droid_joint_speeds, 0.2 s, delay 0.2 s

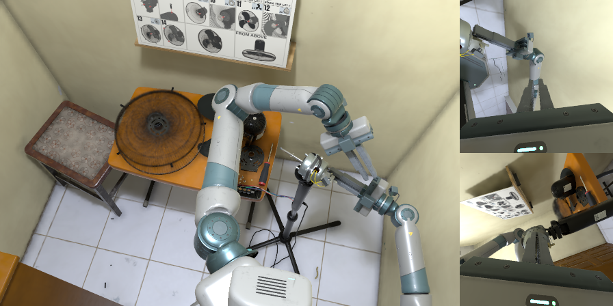R joints 55 4 -66 74 -46 53 41, 527 279 976, -38 93 0, -49 -21 -84, 6. L joints 76 56 -41 121 -72 80 -56, 526 175 1178, 21 -69 -70, 77 -32 55, 13. Torso joints 681. Base. Camera -14 -29 2259, 21 39 -90, 85 -52 -3

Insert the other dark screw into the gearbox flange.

[0.00, -0.01, -0.01, 0.01, -0.01, -0.02, 0.01, 0.92, 0.00, 0.00, 0.00, 0.00, 0.00, 0.00, 0.00, 0.90, 0.000, 0.000, 0.000, 0.00]
